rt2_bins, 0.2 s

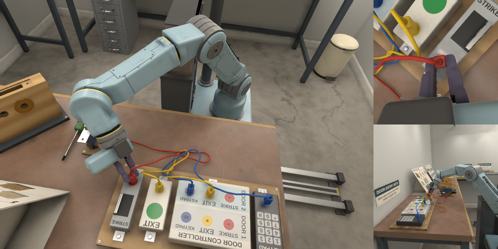R -209 -541 69, 50 -42 -76, -64 -77 0, 14. Base. Camera -71 -793 598, -4 63 -78, 99 14 6

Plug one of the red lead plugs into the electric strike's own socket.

0 128 128 122 128 128 128 255 128 128 128
